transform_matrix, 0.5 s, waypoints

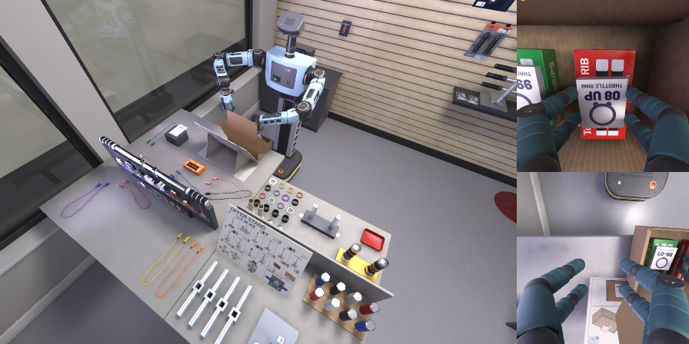R 447 -237 982, 2 2 -100, -7 100 2, 41, tips 19 -29 131, 19 29 131, -19 29 131, -19 -29 131. L 491 45 831, 0 0 -100, 1 100 0, 54, tips 18 34 131, 19 -36 131, -19 -35 131, -19 35 131. Base. Camera 1385 678 1930, -51 -34 -79, -58 81 3
right matrix: -0.998 -0.065 0.019 0.447 -0.065 0.998 0.023 -0.237 -0.021 0.021 -1.000 0.982; gripper: 0.041; thumb: 0.019 -0.029 0.131; index: 0.019 0.029 0.131; middle: -0.019 0.029 0.131; ring: -0.019 -0.029 0.131
left matrix: -1.000 0.012 0.000 0.491 0.012 1.000 0.001 0.045 0.000 0.001 -1.000 0.831; gripper: 0.054; thumb: 0.018 0.034 0.131; index: 0.019 -0.036 0.131; middle: -0.019 -0.035 0.131; ring: -0.019 0.035 0.131
base: 0.000 0.000 0.000

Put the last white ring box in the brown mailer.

right matrix: -0.862 -0.488 0.140 0.462 -0.461 0.868 0.185 -0.232 -0.212 0.094 -0.973 1.005; ring: -0.019 -0.029 0.132
left matrix: -1.000 0.018 0.001 0.486 0.018 1.000 0.000 0.045 -0.001 0.000 -1.000 0.878; gripper: 0.071; thumb: 0.018 0.043 0.131; index: 0.019 -0.044 0.131; middle: -0.019 -0.043 0.131; ring: -0.019 0.043 0.131
